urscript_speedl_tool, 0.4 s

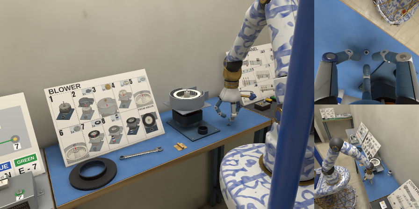R 289 494 952, -1 100 0, -86 -1 -50, 26, tips 0 -21 133, 18 11 133, -18 10 132. Base. Camera 1351, -3 39 92, 100 7 0

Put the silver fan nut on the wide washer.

speedl(in_tool([0.000, 0.000, 0.011, 0.00, 0.00, -0.02]), a=5)
rq_move(207)
set_thumb([0.000, 0.000, 0.000])
set_index([0.000, 0.000, 0.000])
set_middle([0.000, 0.000, 0.000])
set_base([0.000, 0.000, 0.000])
